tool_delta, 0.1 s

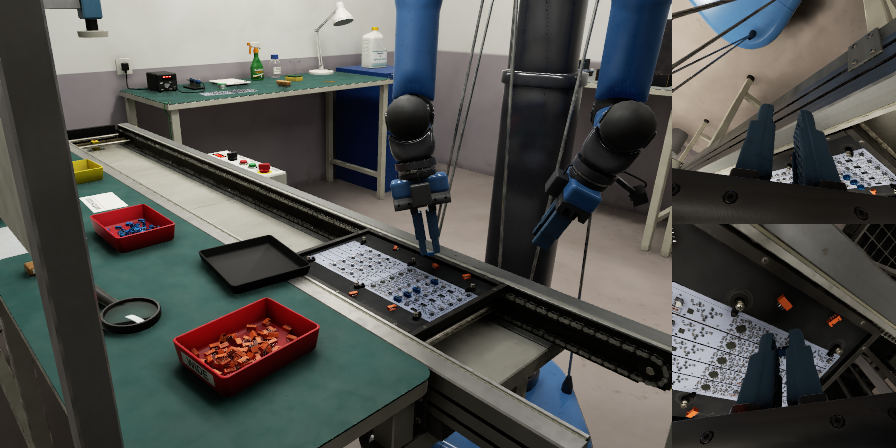R 162 386 871, 19 96 -21, 98 -21 -7, 11. L 356 365 866, -34 90 27, -31 16 -94, 20. Base. Camera 1215, 0 37 93, 100 0 0

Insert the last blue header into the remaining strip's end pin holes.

R505488495491494544489 L474509513504498462500 B500500500
